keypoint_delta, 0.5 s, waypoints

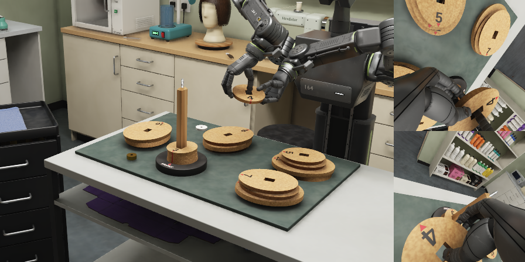R 134 479 1553, 3 100 1, -97 3 -24, 39, tips 13 12 104, 17 63 106, 3 63 105, -10 59 102, -24 69 92. L 199 487 1584, -83 -7 -55, 3 -100 8, 8, tips 14 -28 105, 18 -50 105, 3 -47 105, -11 -44 103, -24 -44 92. Base. Camera 1591, 1 36 93, 100 -2 0

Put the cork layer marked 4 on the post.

R497469510511499504490500495t500496500i500507499m501507500r500511500l501503500 L496496497496508503496492504t500484494i499508497m500504498r501503499l500499500 B500500500
